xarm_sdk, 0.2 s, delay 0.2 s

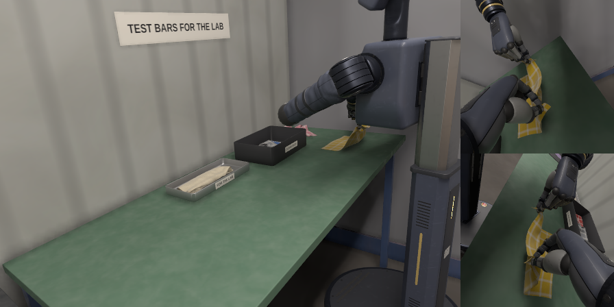R 334 -388 122, 0 0 -100, 5 100 0, 0, tips 15 48 124, 15 62 125, 7 45 63, -10 43 56, -22 42 51. L 292 -220 123, 0 0 -100, -37 93 0, 0, tips 16 -47 123, 15 -61 125, 7 -45 63, -10 -43 56, -22 -42 51. Base. Camera -492 1146 530, 75 -58 -31, -63 -77 -9
right.set_servo_cartesian([334.3, -387.7, 122.5, -180.0, -0.1, 177.2])
right.set_gripper_position(0)
right.move_thumb(15.2, 48.3, 124.2)
right.move_index(15.3, 62.4, 125.2)
right.move_middle(6.6, 44.9, 63.2)
right.move_ring(-10.3, 43.2, 56.1)
right.move_little(-21.9, 41.7, 51.0)
left.set_servo_cartesian([291.9, -219.6, 123.4, -179.9, 0.0, -158.6])
left.set_gripper_position(0)
left.move_thumb(15.9, -47.1, 123.1)
left.move_index(15.4, -61.2, 125.1)
left.move_middle(6.7, -44.7, 62.9)
left.move_ring(-10.0, -42.7, 55.8)
left.move_little(-21.7, -41.6, 51.0)
base.move(0.0, 0.0, 0.0)

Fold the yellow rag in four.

right.set_servo_cartesian([338.1, -386.1, 129.2, -180.0, -0.1, 177.7])
right.move_thumb(16.1, 57.7, 120.4)
right.move_index(17.3, 51.8, 122.5)
right.move_middle(6.6, 44.7, 62.8)
right.move_ring(-10.4, 43.5, 56.0)
right.move_little(-21.4, 41.5, 51.4)
left.set_servo_cartesian([295.4, -217.0, 130.2, -179.9, 0.0, -158.6])
left.move_thumb(15.9, -53.8, 120.1)
left.move_index(16.3, -51.9, 122.2)
left.move_ring(-10.1, -43.0, 55.5)
left.move_little(-21.4, -41.6, 51.1)
